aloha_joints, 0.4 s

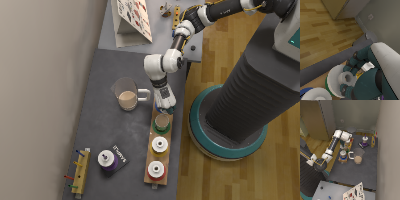R joints 8 43 111 72 -85 -39, 424 -311 184, 0 0 -100, 53 85 0, 21, tips 15 27 124, 23 63 125, 6 64 125, -10 43 56, -22 42 51. Torso joints 444. Base. Camera 791 -155 1275, -30 -20 -93, -56 83 0
[0.148, 0.755, 1.937, 1.251, -1.484, -0.674, 0.22, 0.015, 0.027, 0.124, 0.023, 0.063, 0.125, 0.006, 0.064, 0.125, -0.010, 0.043, 0.056, -0.022, 0.042, 0.051, 0.444, 0.000, 0.000, 0.000]

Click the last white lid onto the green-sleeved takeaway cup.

[0.244, 0.548, 1.836, 0.964, -1.500, -0.565, 0.06, 0.017, 0.038, 0.121, 0.022, 0.056, 0.123, 0.006, 0.061, 0.124, -0.010, 0.043, 0.056, -0.021, 0.041, 0.051, 0.444, 0.000, 0.000, 0.000]
